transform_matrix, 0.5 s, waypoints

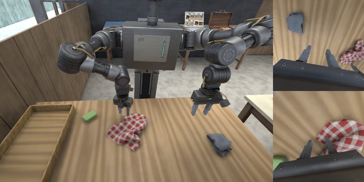R 363 -152 43, 1 3 -100, 29 96 4, 43. L 500 230 212, 0 0 -100, 12 -99 0, 50. Base. Camera 966 -69 683, -79 -1 -61, -4 100 3
right matrix: -0.958 0.286 0.009 0.363 0.286 0.958 0.035 -0.152 0.001 0.036 -0.999 0.043; gripper: 0.043
left matrix: 0.993 0.121 0.003 0.500 0.121 -0.993 0.000 0.230 0.002 0.001 -1.000 0.212; gripper: 0.050
base: 0.000 0.000 0.000

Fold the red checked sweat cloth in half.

right matrix: -0.958 0.286 0.013 0.365 0.286 0.957 0.036 -0.151 -0.002 0.038 -0.999 0.011
left matrix: 0.993 0.121 0.002 0.500 0.121 -0.993 0.000 0.230 0.002 0.001 -1.000 0.212
